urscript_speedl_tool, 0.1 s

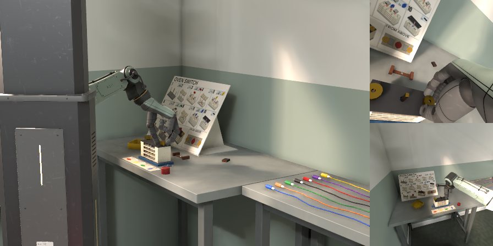R -83 453 2057, 1 100 0, 99 -1 16, 18, tips 24 37 149, 32 75 150, 8 73 150, -14 52 68. Base. Camera 545, 0 19 98, 100 0 0

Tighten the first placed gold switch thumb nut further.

speedl(in_tool([0.000, 0.000, 0.000, 0.00, 0.00, 0.00]), a=5)
rq_move(211)
set_thumb([0.002, -0.023, -0.001])
set_index([0.004, 0.012, 0.000])
set_middle([-0.003, 0.016, 0.000])
set_ring([0.000, 0.000, 0.000])
set_base([0.000, 0.000, 0.00])
